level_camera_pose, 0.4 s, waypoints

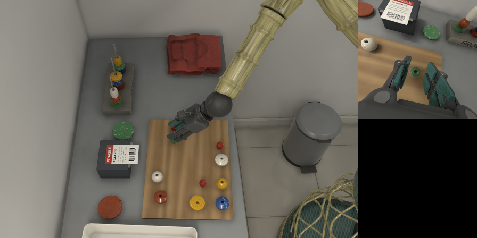R -21 1150 696, -61 79 5, 7 0 100, 40. Base. Camera 1234, -1 84 55, 100 1 0
R495787424439579505507500600040 B500500500

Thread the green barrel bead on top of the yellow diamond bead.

R491797424439579505507500600040
